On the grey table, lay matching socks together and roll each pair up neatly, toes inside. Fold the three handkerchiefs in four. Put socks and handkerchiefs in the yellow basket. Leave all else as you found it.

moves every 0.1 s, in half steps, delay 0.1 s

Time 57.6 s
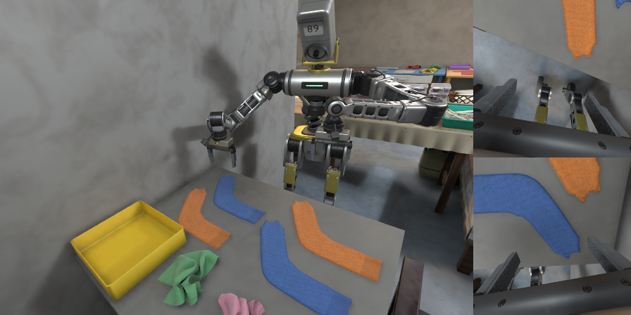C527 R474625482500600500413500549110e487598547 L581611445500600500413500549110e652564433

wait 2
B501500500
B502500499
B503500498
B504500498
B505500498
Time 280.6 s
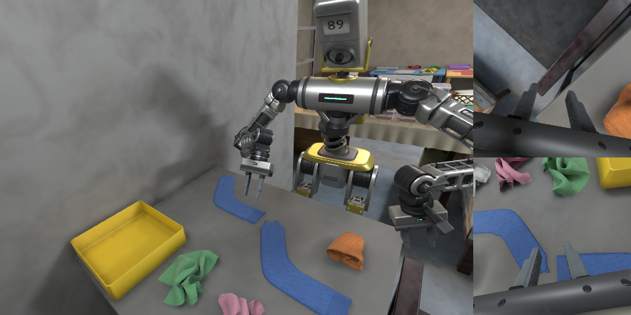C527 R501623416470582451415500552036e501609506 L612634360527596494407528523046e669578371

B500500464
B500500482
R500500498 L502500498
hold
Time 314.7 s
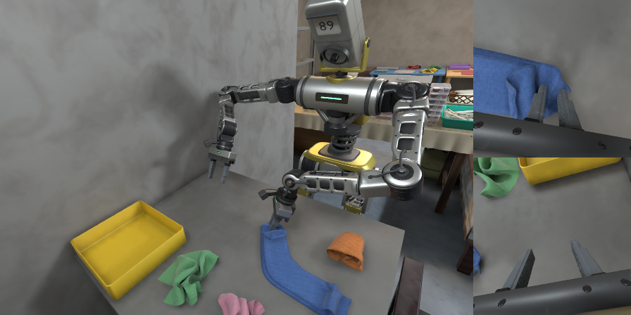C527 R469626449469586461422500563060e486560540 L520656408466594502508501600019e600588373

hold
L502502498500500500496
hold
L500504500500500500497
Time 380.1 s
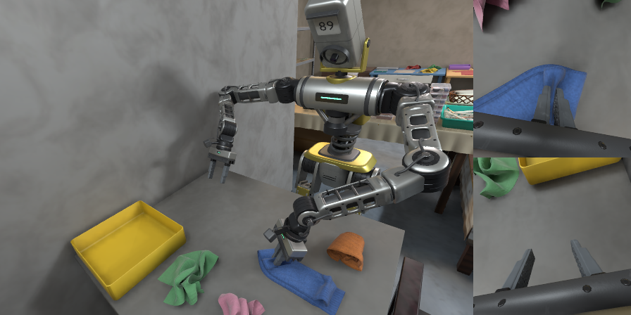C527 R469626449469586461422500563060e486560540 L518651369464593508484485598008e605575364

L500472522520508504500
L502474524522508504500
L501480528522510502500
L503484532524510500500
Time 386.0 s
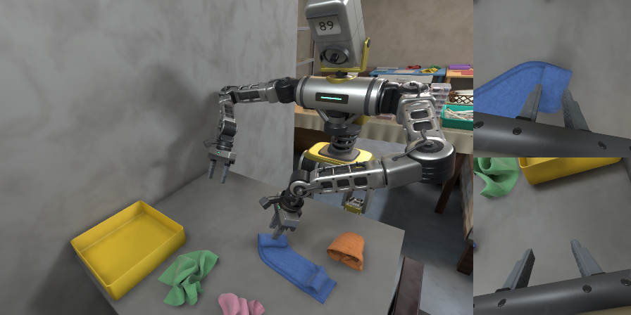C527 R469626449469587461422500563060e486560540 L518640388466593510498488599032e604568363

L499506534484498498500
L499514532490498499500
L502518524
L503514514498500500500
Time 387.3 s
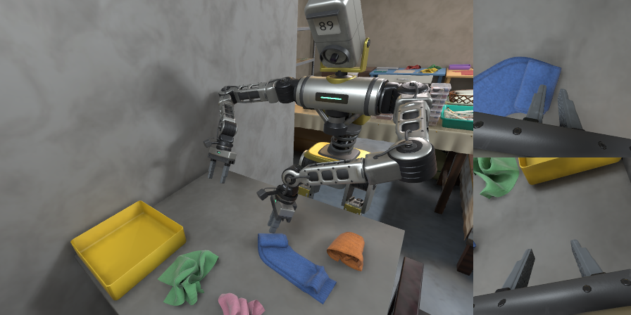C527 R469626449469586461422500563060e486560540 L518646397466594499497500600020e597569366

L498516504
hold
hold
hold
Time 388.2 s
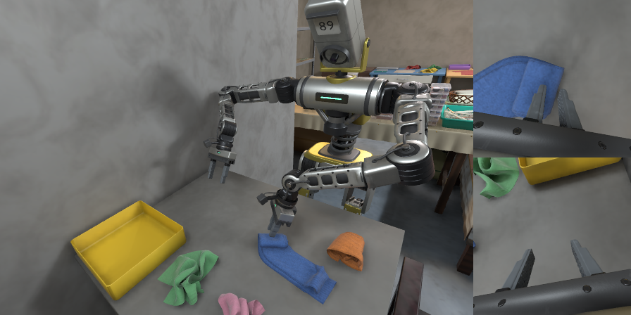C527 R469626449469586461422500563060e486560540 L518649395466594499497500600020e597572367

L500500480500496500500
L502500480
L502500480500496500500
L502500480
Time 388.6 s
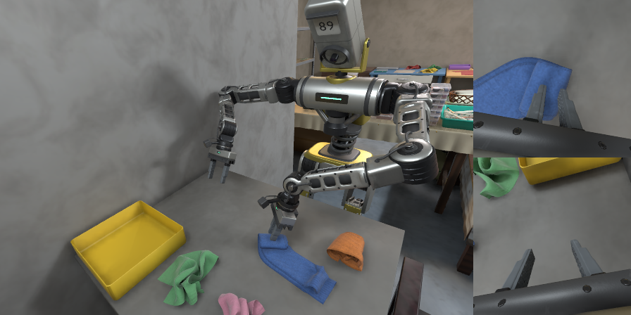C527 R469626449469586461422500563060e486560540 L518649391466594498494500600020e598570366

L502500482500496500500
L501500486
L501500492
hold
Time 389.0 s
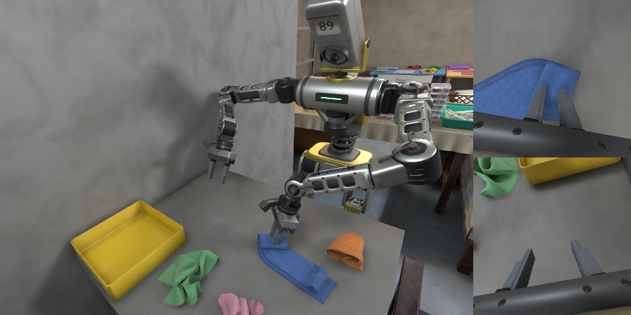C527 R469626449469586461422500563060e486560540 L518649388466594497492500600020e599570365

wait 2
L500500496
L499500492500498500500
L499500486500496502500
L502500482500494502500
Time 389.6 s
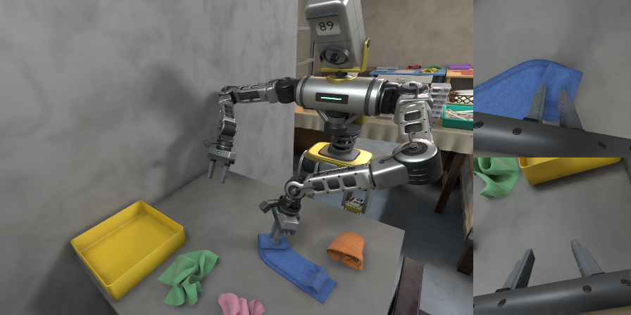C527 R469626449469586461422500563060e486560540 L518649387466594497491500600020e600570365

L502500478500494500500
L500500478500494500500
L500500480500494500500
L502500482500494500500
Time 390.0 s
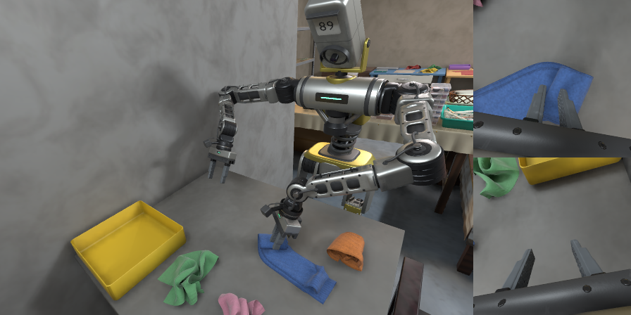C527 R469626449469586461422500563060e486560540 L519649382466594495487500599020e601570365

L502500484500494500500
L501500490
L500500496
L500500498
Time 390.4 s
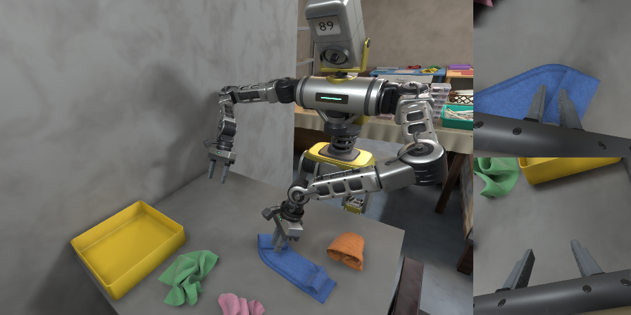C527 R469626449469586461422500563060e486560540 L519649379466594494483500599020e602570364

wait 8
L500492502498502500515
L500484504496502498500
L499476510490504497500
L496474518484508498500
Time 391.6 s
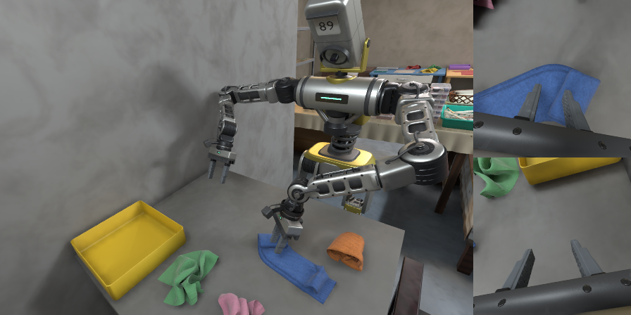C527 R469626449469586461422500563060e486560540 L519648379466594494484501599035e602569364

L498484524480510498500
L497494526478508498500
L495500530476508498500
L494502536476510498500e462496522
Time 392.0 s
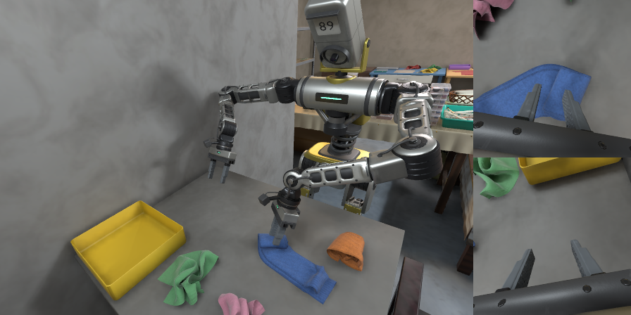C527 R469626449469586461422500563060e486560540 L518644384467593482490515598035e598567365

L496502542476510498500e455494528
L496502544476508500500
L494502536482506500500
L498502522490504499500
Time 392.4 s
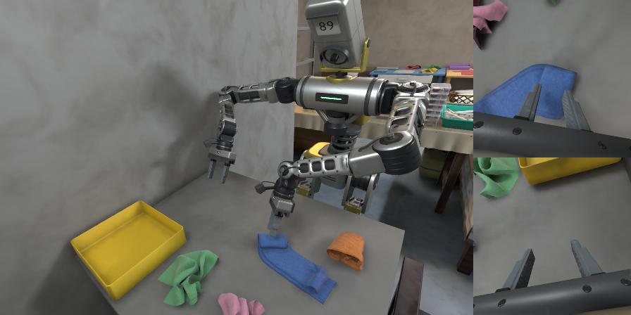C527 R469626449469586461422500563060e486560540 L517644392466589468497533594035e589566371

L499500508
L500500504
hold
hold
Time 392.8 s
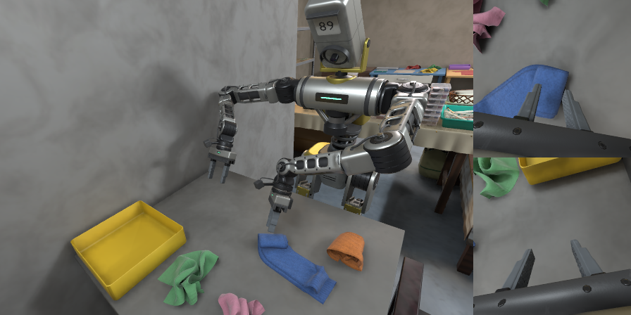C527 R469626449469586461422500563060e486560540 L517644395466587465499537593035e586566373

L502506500498500500500
L506512503496502500500
L508520505494502499500
L506526503492500499500
L500530496
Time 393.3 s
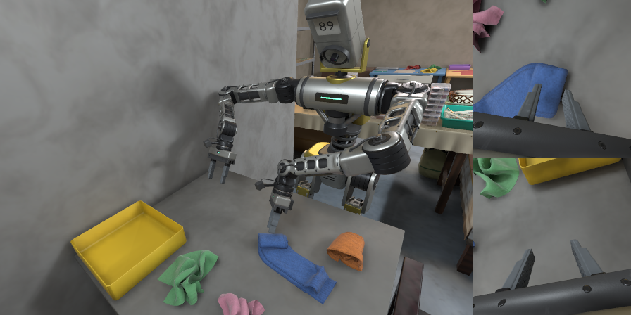C527 R469626449469586461422500563060e486560540 L518647396466586463500539592035e586568374

L495528493496500500500
L493520491
L495512493
L496506496
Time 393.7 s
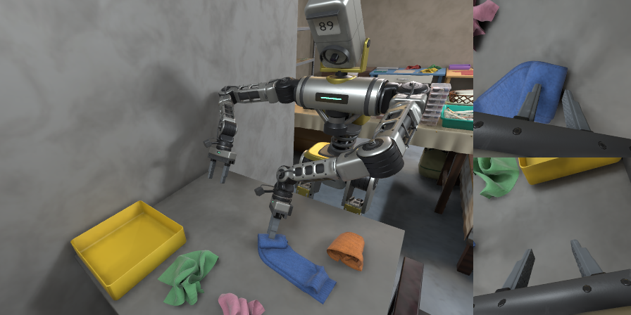C527 R469626449469586461422500563060e486560540 L517652394466585460500543590035e585572376

hold
hold
hold
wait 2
L500500500500500500497
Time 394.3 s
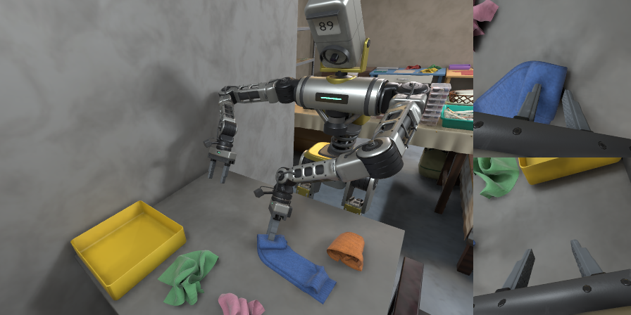C527 R469626449469586461422500563060e486560540 L517653394466585460500543590035e585572376

hold
L500500500500500500497
hold
L500500500500500500497
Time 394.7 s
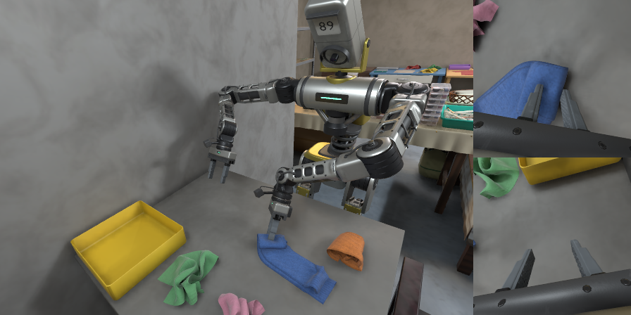C527 R469626449469586461422500563060e486560540 L517653394466585460500543590029e585572376

hold
L500500500500500500497
hold
L500500500500500500497
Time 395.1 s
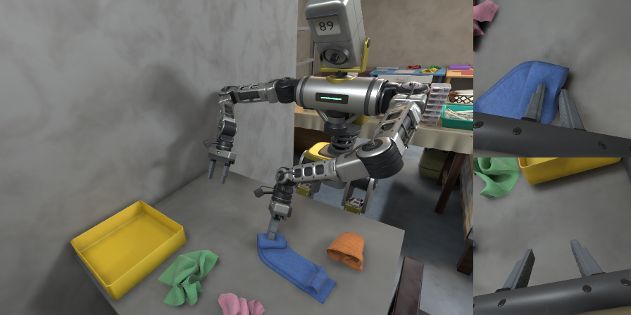C527 R469626449469586461422500563060e486560540 L517653394466585460500543590024e585572376

hold
L500500500502500500497
hold
L500500500500500500497
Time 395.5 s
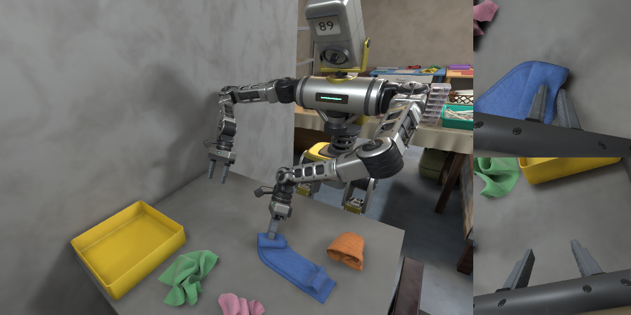C527 R469626449469586461422500563060e486560540 L517653394466585460500542591018e585572376

hold
L500500500500500500497
hold
L500502500500500500497
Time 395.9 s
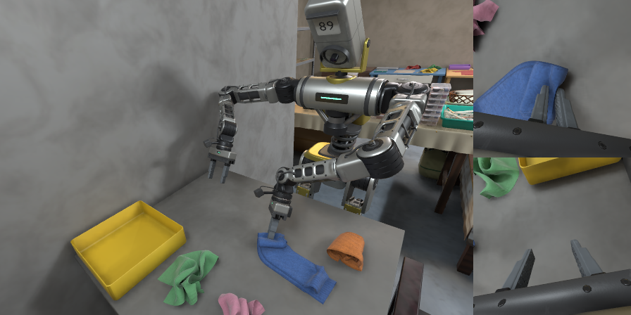C527 R469626449469586461422500563060e486560540 L517653394466585460500542591012e585572376

hold
L500502500500500500497
L500500500
hold
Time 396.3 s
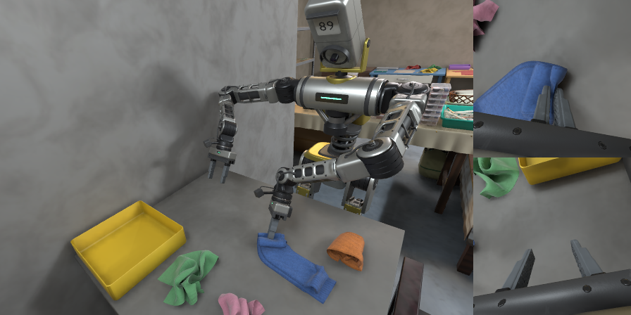C527 R469626449469586461422500563060e486560540 L517653394466585460499542591008e585572376

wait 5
L500498500504500500500
L500496500510498501500
L500492496518496500500
L501488494524496500500
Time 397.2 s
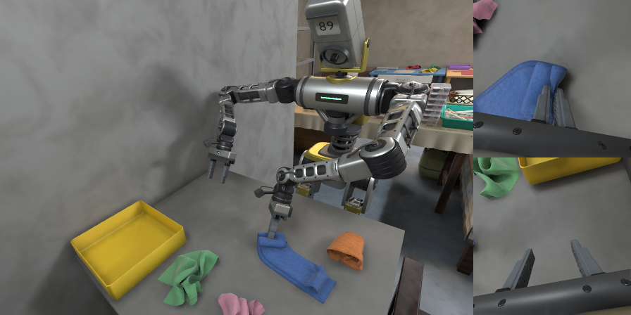C527 R469626449469586461422500563060e486560540 L517652394466587464498538593008e586572375

L501488492526494501500
L501488492526494503500e524488478
L501488490528494503500
L501492490528494503500
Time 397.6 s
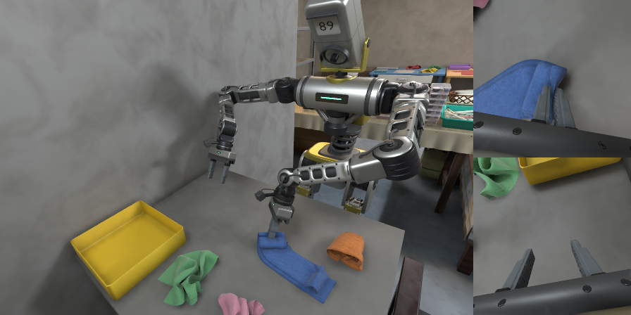C527 R469626449469586461422500563060e486560540 L517650392467592477495522597008e591570370

L503496488526492503500
L503498486526490503500
L504496484526488505500
L506496482526488505500
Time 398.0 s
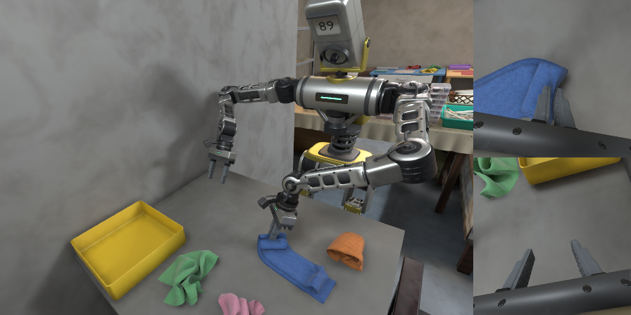C527 R469626449469586461422500563060e486560540 L517649389465594496488500599008e598570366

L506498482526488505500
L506498482526488505500
L506500480526488505500
L506500480526490505500
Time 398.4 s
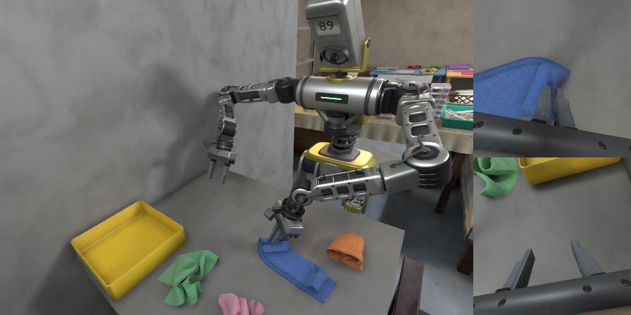C527 R469626449469586461422500563060e486560540 L519648386462592511479480596008e604572364

L506500480523488506500
L508502481523486506500
L508504479523486508500
L508504479523488508500
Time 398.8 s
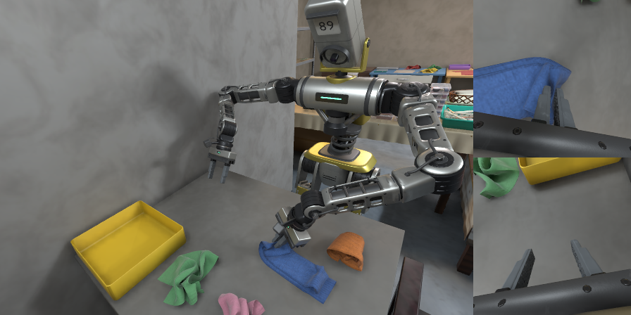C527 R469626449469586461422500563060e486560540 L520648381456587523472462588007e611576362

L508506477523486508500
L506506478521488508500
L506506484516490506500
L503502490510494503500
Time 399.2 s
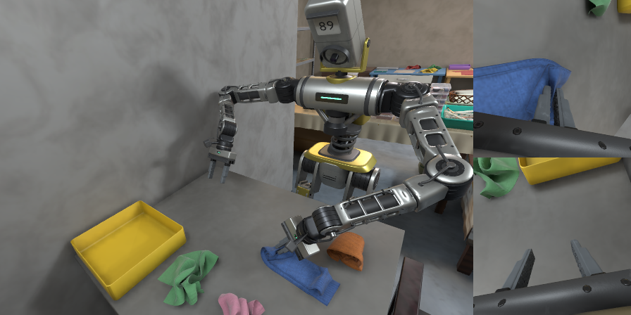C527 R469626449469586461422500563060e486560540 L522649377449580531467448579007e617581363

L502502496
L500502498502498500500
L500500500
hold
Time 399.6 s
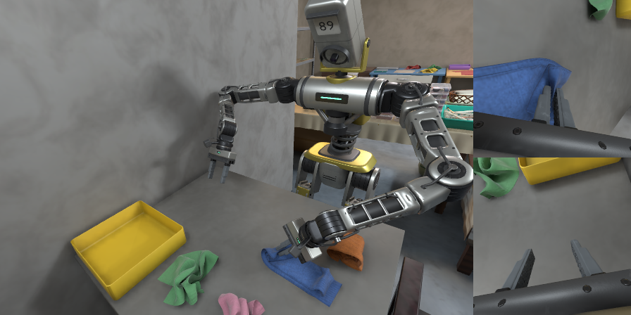C527 R469626449469586461422500563060e486560540 L522650376447578534466444575007e619582363

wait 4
L502500496502498502500
L507500491504492502500
L514500483506484503500
L516500477508480505500e529496493
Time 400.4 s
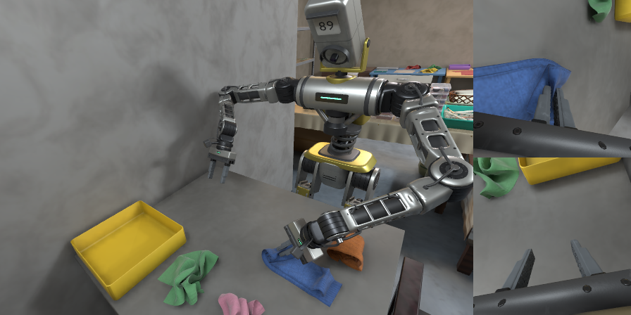C527 R469626449469586461422500563060e486560540 L523649375445577533464443574007e620582363

L514502479506482505500
L509500487504488502500
hold
hold
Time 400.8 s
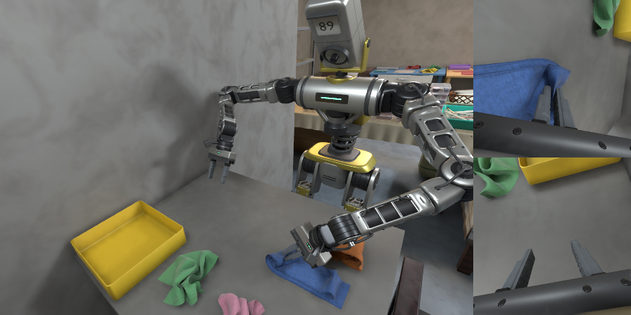C527 R469626449469586461422500563060e486560540 L525649371440574529457439566007e625582362

hold
L503498494500500500529
L505496490500500498500
L507494487491500493500
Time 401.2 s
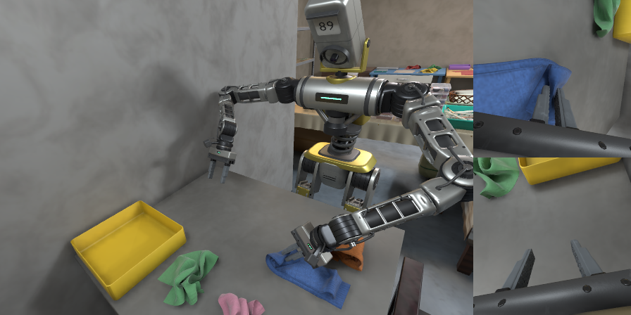C527 R469626449469586461422500563060e486560540 L526649371439574529457439566025e626582362

L507490487481500488500
L507486491476500484500
L505484494476502482500
L500478500476504484500
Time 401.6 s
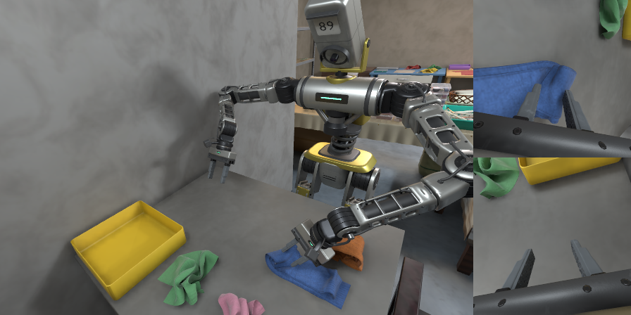C527 R469626449469586461422500563060e486560540 L527647368446581520452450572036e624576359

L498474502474504483500
L498474504474504483500
L495476506474504483500
L493478509474506483500e457470504
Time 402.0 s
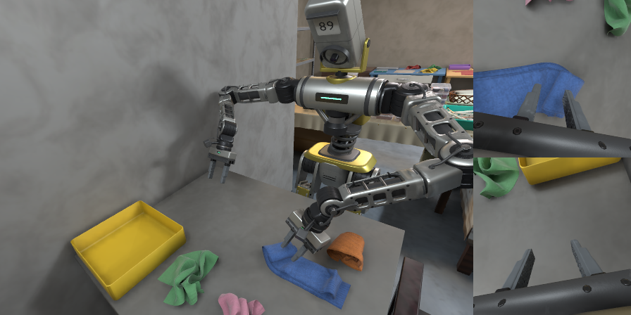C527 R469626449468586461422500563060e486560540 L527642368457590505450471581036e619569358

L490480517475508486500e451470507
L486486523475510486500
L484492523473510485500
L484498524475510487500
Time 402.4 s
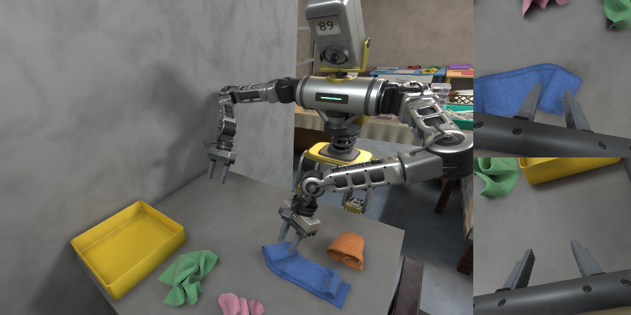C527 R469626449468586461422500563060e486560540 L525638372467594490452493588036e609563360

L481504526477512490500
L486508523483510492500
L490506515490506495500
L497504508496502498500
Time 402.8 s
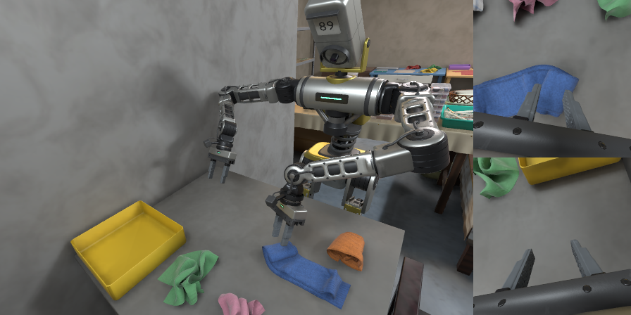C527 R469626449469586461422500563060e486560540 L522638376473593477459510591036e599562364

L500502502
hold
hold
L501504506498502500504
L501508512494506497500
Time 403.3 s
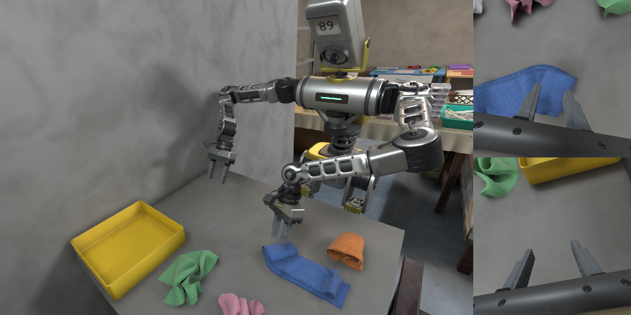C527 R469626449469586461422500563060e486560540 L521639378474593475460514591036e597562365

L502516522490510497500
L501524528486514497500
L501528526484516494500
L498528518484516494500
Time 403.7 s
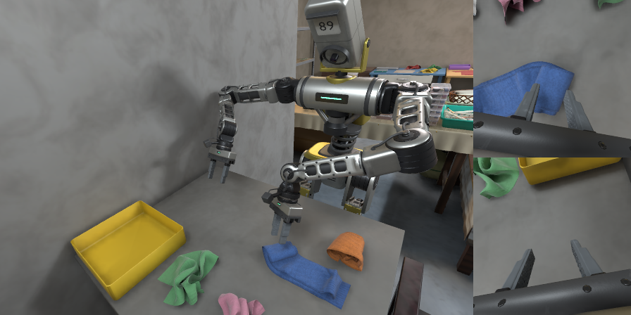C527 R469626449469586461422500563060e486560540 L521642382474592470467521592040e594563367

L497528512484516494500
L497528508486516497500e476506518
L498528500490510497500e483508514
L495528493
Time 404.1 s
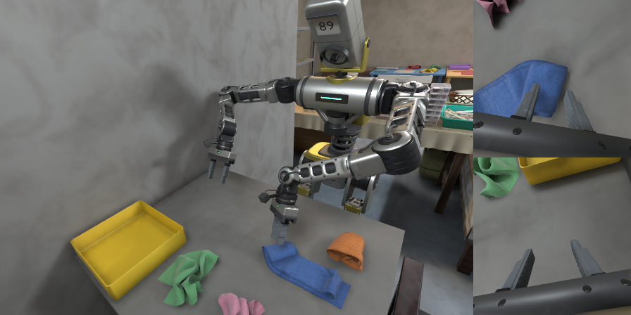C527 R469626449469587461422500563060e486560540 L521648385473589463479532592040e589566371

L495522493498502500500
L495514493
hold
hold
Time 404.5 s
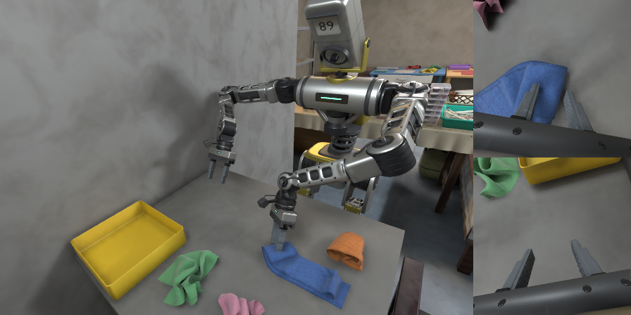C527 R469626449469586461422500563060e486560540 L520653384473588461481535592040e588568372

hold
L500500498500500500497
hold
L500500500500500500497
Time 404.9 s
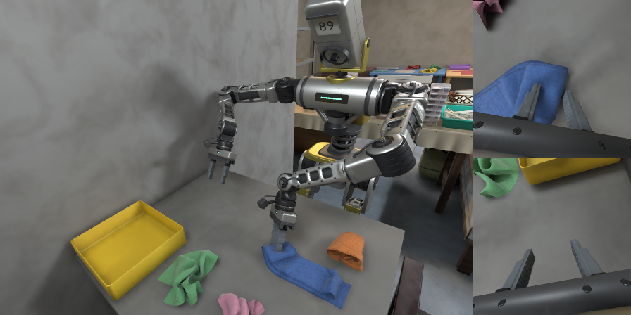C527 R469626449469586461422500563060e486560540 L520653383473588461481535592037e588568372

L500500500
L500500500502500500497
hold
L500500500500500500497
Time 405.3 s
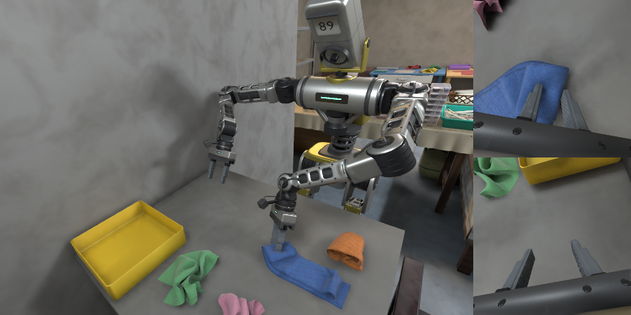C527 R469626449469586461422500563060e486560540 L520653383473588462481534592031e588568372

hold
L500500500500500500497
hold
L500500500500500500497
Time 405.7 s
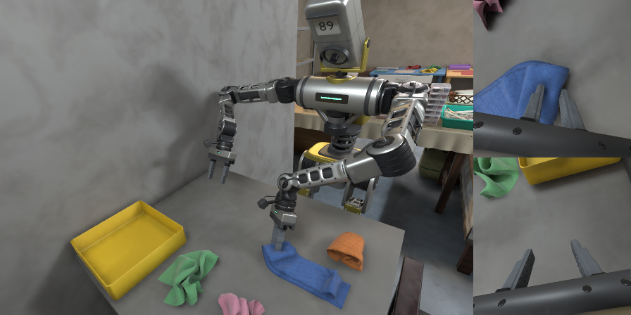C527 R469626449469586461422500563060e486560540 L520653383473588462481534592025e588568372

hold
L500500500500500500497
hold
L500500500500500500497
